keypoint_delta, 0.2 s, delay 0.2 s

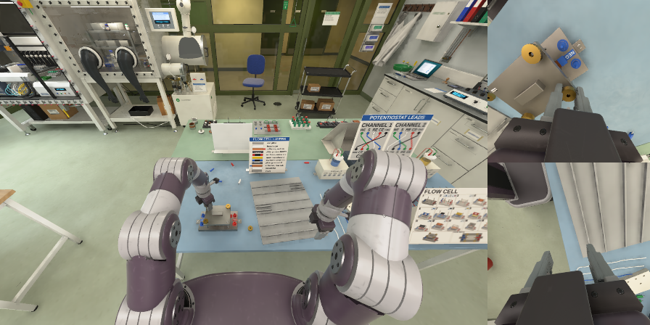R 310 695 313, 0 100 1, -1 -1 100, 64. L -193 775 472, 0 100 0, -68 0 73, 25. Base. Camera 868, 0 69 72, 100 0 0

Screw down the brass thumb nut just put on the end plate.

R500500500 L499500501540500505463499494 B500500500
